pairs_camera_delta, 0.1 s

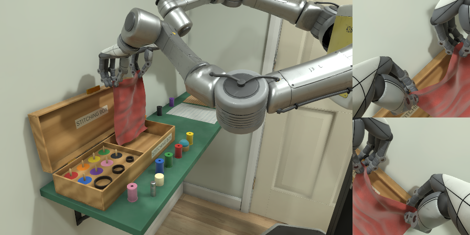R -138 -160 964, -19 89 42, -95 -27 13, 0, tips 18 48 132, 25 60 135, 6 59 134, -11 57 131. L -198 -112 844, -16 87 47, 78 41 -48, 0, tips 18 -48 132, 24 -63 135, 6 -59 135, -11 -58 131. Base. Camera 498, 3 -92 -39

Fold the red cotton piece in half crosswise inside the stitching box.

R: position x=-3 y=+1 z=+3 thumb thumb_x=+0 thumb_y=+10 thumb_z=-4 index index_x=-1 index_y=-8 index_z=-3 middle middle_x=+0 middle_y=-2 middle_z=-1 ring ring_x=+0 ring_y=+0 ring_z=+0 | L: position x=-3 y=+0 z=+1 thumb thumb_x=+0 thumb_y=-10 thumb_z=-4 index index_x=-1 index_y=+7 index_z=-3 middle middle_x=+0 middle_y=+4 middle_z=-2 ring ring_x=+0 ring_y=+0 ring_z=+0
